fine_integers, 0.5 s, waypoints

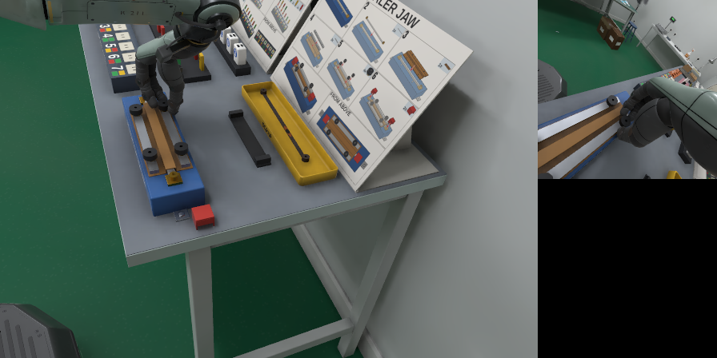R 605 24 875, 1 1 -100, -34 94 0, 24, tips 19 35 149, 31 77 150, 8 78 150, -13 48 79. Base. Camera 375 -690 1361, 42 61 -68, 86 -51 7
60544,2398,87478,-5362,30827,59,2359,1921,3480,14870,3114,7741,14992,820,7757,15000,-1322,4844,7924,0,0,0

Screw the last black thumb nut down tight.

60558,2434,87611,-9605,29955,48,53,2218,6528,13793,2884,6267,14526,728,6280,14437,-1322,4845,7569,-2,0,-2
